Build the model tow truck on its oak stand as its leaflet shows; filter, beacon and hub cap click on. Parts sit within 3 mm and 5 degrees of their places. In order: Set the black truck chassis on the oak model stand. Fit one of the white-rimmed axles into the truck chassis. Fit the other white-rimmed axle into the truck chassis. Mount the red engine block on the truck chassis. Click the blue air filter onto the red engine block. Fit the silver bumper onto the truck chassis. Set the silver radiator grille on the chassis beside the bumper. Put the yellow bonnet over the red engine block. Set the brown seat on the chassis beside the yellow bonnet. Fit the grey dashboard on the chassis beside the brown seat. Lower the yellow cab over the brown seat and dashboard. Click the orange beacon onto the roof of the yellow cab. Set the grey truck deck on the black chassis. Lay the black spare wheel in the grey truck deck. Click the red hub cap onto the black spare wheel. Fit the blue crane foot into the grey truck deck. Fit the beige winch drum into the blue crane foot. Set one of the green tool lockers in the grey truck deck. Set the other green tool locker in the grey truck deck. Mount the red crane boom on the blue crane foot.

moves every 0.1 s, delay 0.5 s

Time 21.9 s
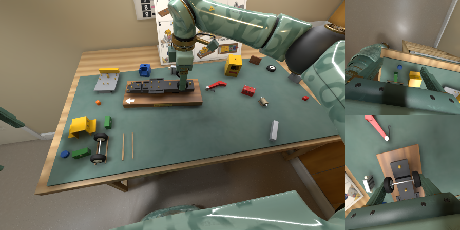C555 R507588351499600500504500400081e572540319 L402581284500600500483500599100e363532223 E490555

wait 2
R500501499
R500503499
R500504499500500499500
R500504499
R500505500
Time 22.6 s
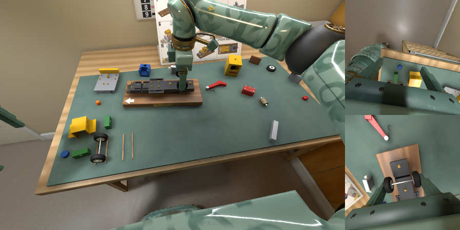C555 R507588351499600500504500400081e572540319 L402581284500600500483500599100e363532223 E490555

R500505500
R501505499
R501505499
R500505500
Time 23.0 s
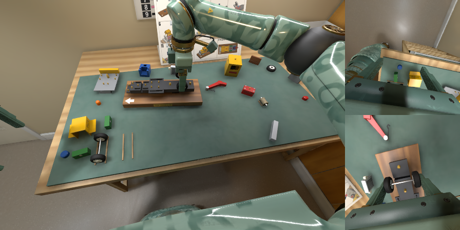C555 R507590351500600500504500400081e571541319 L402581284500600500483500599100e363532223 E490555

R500504500
R500504499
R500505499
R500505500
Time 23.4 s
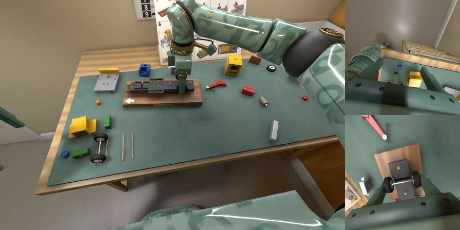C555 R507592351500600500504500400081e571542319 L402581284500600500483500599100e363532223 E490555

R500505500
R501505499
R501505499
R500503500
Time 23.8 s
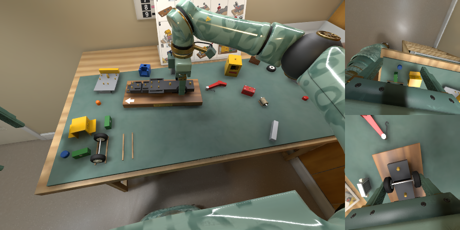C555 R507594351500600500504500400081e571543318 L402581284500600500483500599100e363532223 E490555

hold
hold
hold
R500499499500500500514
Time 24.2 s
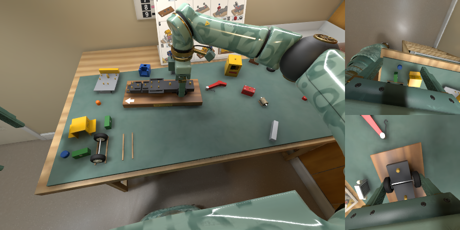C555 R507597351500600500504500400081e571545318 L402581284500600500483500599100e363532223 E490555

R500499499500500500510
hold
hold
R501493500 L507500501
R501480500 L520500503e501491516
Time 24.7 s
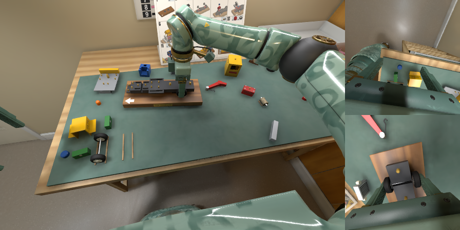C555 R507597351500600500504500400081e571545318 L402581284500600500483500599100e363532223 E490555

R504465500500501500500 L536500505e503486529
R511454500500502500500 L549501507e508482543
R525459500500505500500 L557504509500500499500e514482552
R542475501500509501500 L559507510
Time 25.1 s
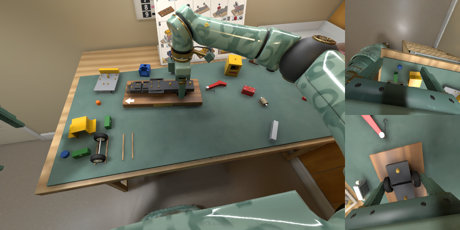C555 R507597351500600500504500400091e571545318 L402581284500600500483500599100e363532223 E490555

R555491501500512500460 L556513508
R559498501499512500460 L551519507
R559500501499512500470 L538522505
R558500501500512500500 L522522503
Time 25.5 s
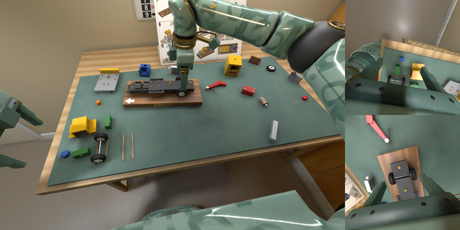C555 R509584351500600500503500400091e573537319 L415582286499600500483500599100e365527235 E490555

R558500500500512499500 L509517501
R558501500499512499500 L503508500
R558506501499513500500 L501502499
R557512501500512500500
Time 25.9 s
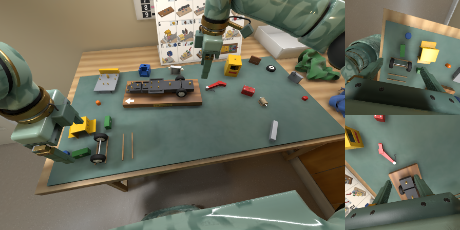C555 R529578352499600500488500401051e590534313 L438587290499600500483500599100e374522259 E490555

R549520500500510499500
R534531500500507499500
R519535500500504499500
R507530500
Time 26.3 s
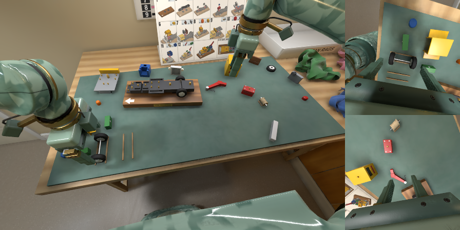C555 R554578353499600500470500405046e607535304 L444594291500600500483500599100e378526265 E490555

R501519500
R500508499
hold
hold
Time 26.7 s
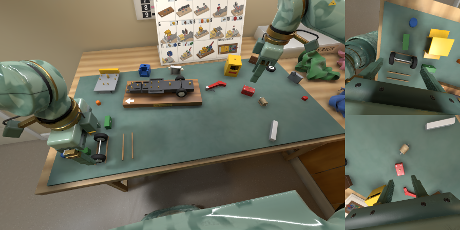C555 R574587353499600500456499410046e617539295 L444594291500600500483500599100e378526265 E490555

hold
hold
hold
L499499500
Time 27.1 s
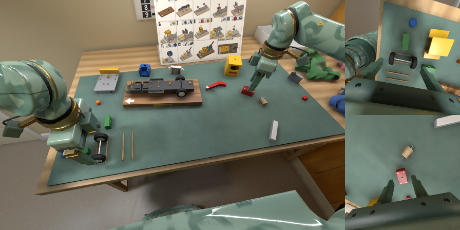C555 R576596353500600500455500411046e618543294 L444594291500600500483500599100e378526265 E490555

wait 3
L500513499
L501525500500499500500
R499500500 L501526500
L500518500
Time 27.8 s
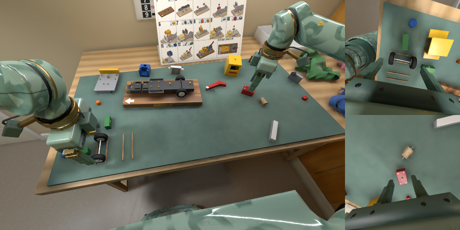C555 R576596353500600500455500411046e618543294 L444594291500600500483500599100e378526265 E490555

L500509499
L500503499
hold
hold
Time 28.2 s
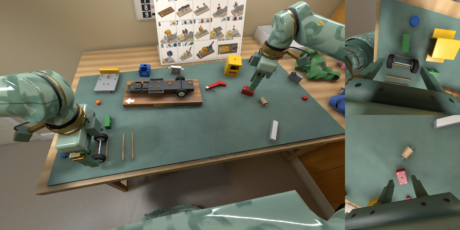C555 R576596353500600500455500411046e618543294 L444601291500600500482500598100e378529266 E490555

L500499499500500500460
L500499499500500500460
L500499500500500500460
hold
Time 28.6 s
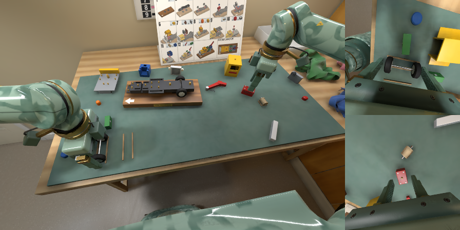C555 R576596353500600500455500411046e617543294 L444605291500600500482500598100e378532267 E490555

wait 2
L500500499500500500460
L500500499500500500490
L500500499500500500490
L500500499500500500490
hold
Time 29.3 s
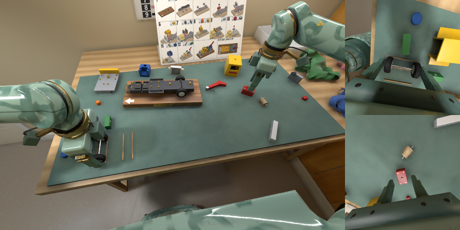C555 R576596353500600500455500411046e618543294 L444605291500600500482500598082e378532267 E490555

hold
L500500500
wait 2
L501486501
L503470505
L508459517500501500500
L514456531500503500500
L521464544500504500500
L525477551500504500500
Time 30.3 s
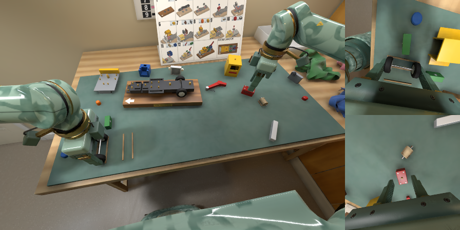C555 R576596353500600500455500411046e618543294 L444604291500600500482500598081e378532267 E490555

L527488555500504500500
L527495557501504500500
L527498558502504499500
L526500558502504499500
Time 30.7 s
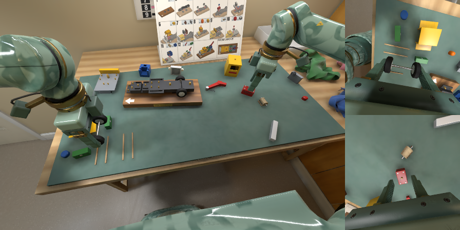C555 R576596353500600500455500411046e618543294 L448587301500600500485500599081e382523270 E490555

L525503554501503500500
L523505548502503500500
L516511534502502500500
L508516519502501500500
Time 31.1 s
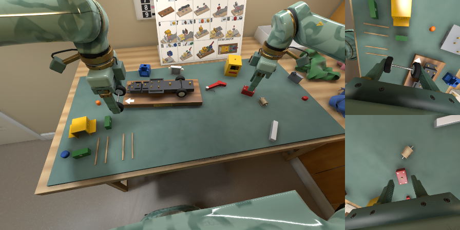C555 R576596353500600500455500411046e617543294 L459583325500600498491502600081e398520283 E490555

L502512508
hold
L500501500
hold
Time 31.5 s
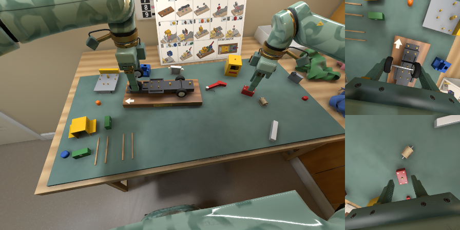C555 R576596353500600500455500411046e617543294 L469584346501600499496501600081e418525294 E490555

hold
L499502500
L498504500
L498505500
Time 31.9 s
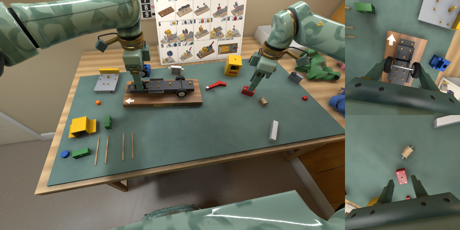C555 R576596353500600500455500411046e618543294 L471588350501600500497500600081e423529296 E490555

L498504499500499500500
L498504499
L499505500
L500505500
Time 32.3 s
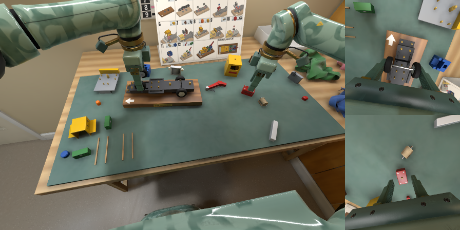C555 R576596353500600500455500411046e617543294 L470588350500600500497500600081e423529296 E490555

L500505499
L500505499
L500505499
L500505499
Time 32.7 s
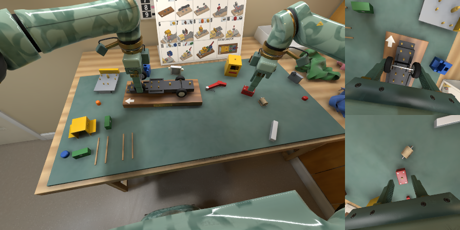C555 R576596353500600500455500411046e617543294 L470591350500600500496500600081e422530296 E490555

L500504500
L500504500
L500505499
L500505499
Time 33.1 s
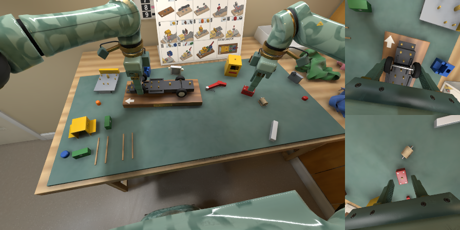C555 R576596353500600500455500411046e618543294 L470593350500600500496500600081e422532296 E490555

L500505500
L500505500
L500505499
hold
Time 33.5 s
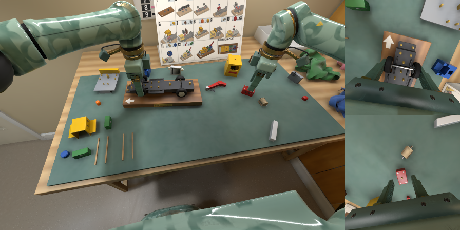C555 R576596353500600500455500411046e617543294 L470595350500600500496500600081e422533296 E490555

hold
L500500500499500500514
L500500500500500500510
L500499499
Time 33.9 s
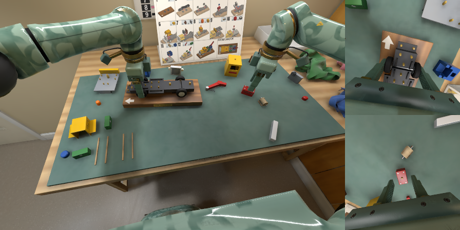C555 R576596353500600500455500411046e617543294 L470598350500600500496500600081e422535296 E490555

R500506500 L499489499
R499515500500501500500 L499476499
R499519500 L497462495
R500516500 L492453489e489469495
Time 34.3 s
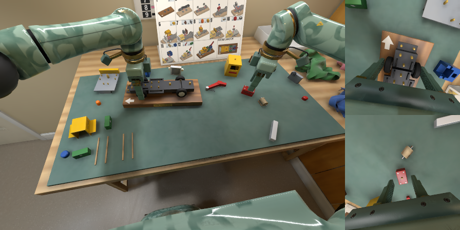C555 R576596353500600500455500411046e617543294 L470598350500600499496501600095e423535296 E490555

R500508499 L480460477e473469488
R500502499 L468478464499500501460
L461493456499500500460
R500500499500500500460 L460499453499500500460
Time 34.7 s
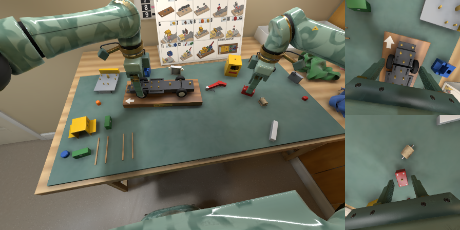C555 R576600353500600500454500411046e617544294 L469592350501600500496500600091e422533296 E490555

R500500499500500500460 L460500453499500500482
R500499500501500500469 L460500453
R500499500 L459500452
L459500452
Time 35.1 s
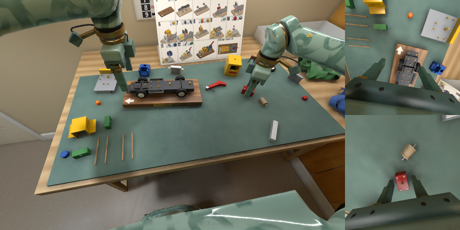C555 R576604354500600500454500411046e617546294 L460578339500600500496499600073e410521290 E490555

L460500453
L460500453
L462501455
L464501458499500501500
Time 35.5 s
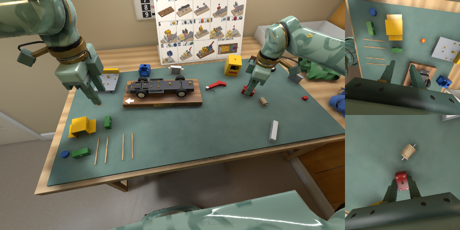C555 R576604354500600500454500411027e617546294 L443578319501600501496499600040e389520276 E490555

L472505467
L483510479
L492509489
hold
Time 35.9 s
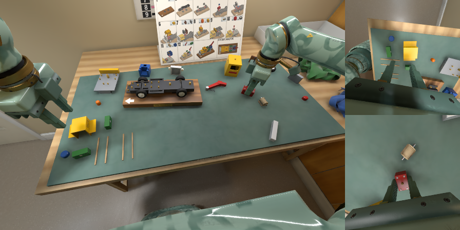C555 R576604354500600500454500411027e617546294 L426578299501600501496499600040e373522255 E490555

hold
hold
R496486499
R489473499500499500500
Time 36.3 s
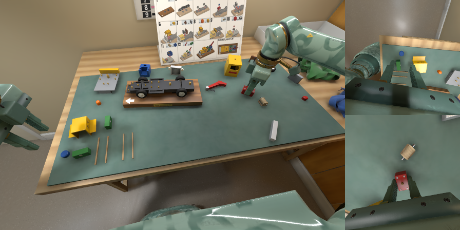C555 R576604354500600500454500411027e617546294 L417581288500600500496500600040e365527238 E490555

R473466499499496500500
R457467499499494500500
R446473499500493500500
R442481498500492500500
R441488497500491501500
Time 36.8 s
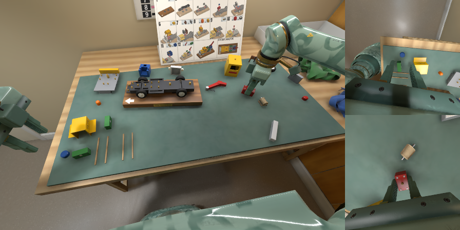C555 R575602353500600500454500411027e617545294 L416581287500600500496500600040e365528237 E490555

R440491497500491501500
R439494498500492500500
R438496498500492500500
R439498498500491501500
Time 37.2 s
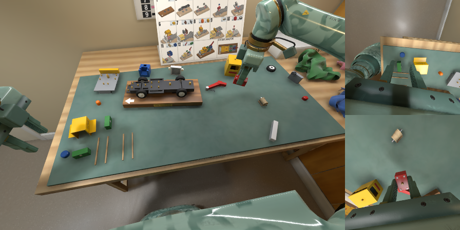C555 R559589353500600500461500408027e610541302 L416581287500600500496500600040e365528237 E490555

R439499498501491501500
R439499498501491501500
R439499498501492500500
R439499498501492500500
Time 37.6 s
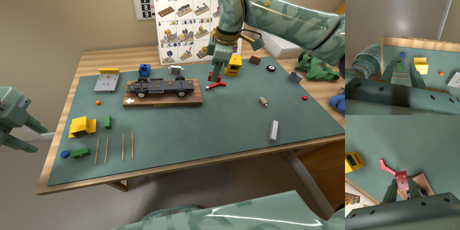C555 R534585352500600500473500404027e593539312 L416581287500600500496500600040e365528237 E490555

R440499498501491501500
R443500498501492501500
R449501498501493501500
R461502498501494501500
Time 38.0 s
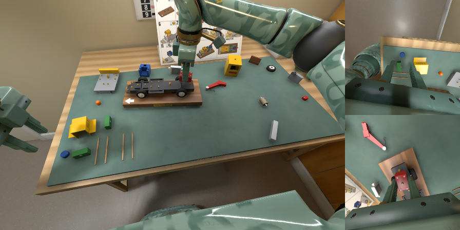C555 R508584351500600499486499401027e572538319 L416581287500600500496500600040e365528237 E490555

R474504499501496501500
R488503501
R497501501500499500500
hold
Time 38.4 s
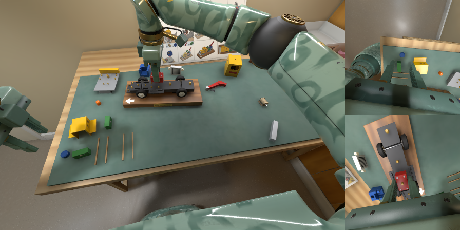C555 R482584350500600499498499400027e547536318 L416581287500600500496500600040e365528237 E490555

hold
hold
hold
hold
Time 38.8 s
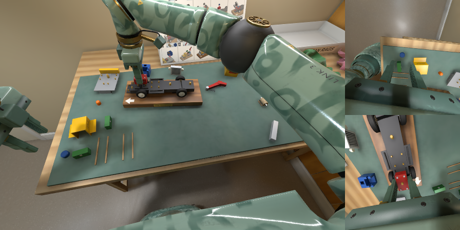C555 R470586349500600500504500400027e534536315 L416581287500600500496500600040e365528237 E490555

hold
R501499500
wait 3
R500501499
R500503499
R500505499
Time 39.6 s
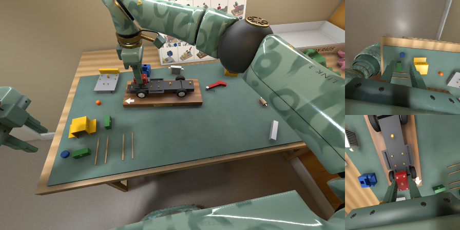C555 R470586350500600500505500400027e533536315 L416581287500600500496500600040e365528237 E490555

R500505499
R500505498
R500505499
R500505499
R500505499
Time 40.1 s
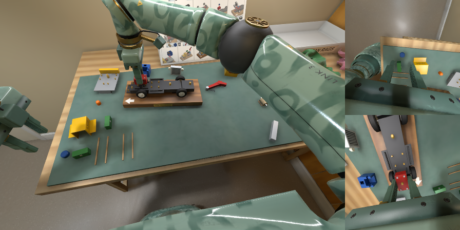C555 R470586349500600500505500400027e533536315 L416581287500600500496500600040e365528237 E490555

R501503499
R501501500
hold
hold
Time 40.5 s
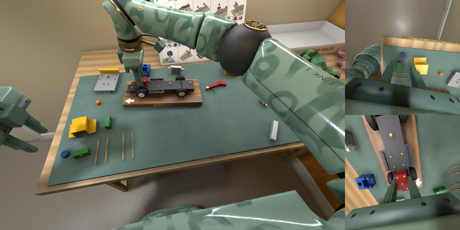C555 R470589349500600500505500400027e533538315 L416581287500600500496500600040e365528237 E490555

R500499499
hold
hold
R500499499
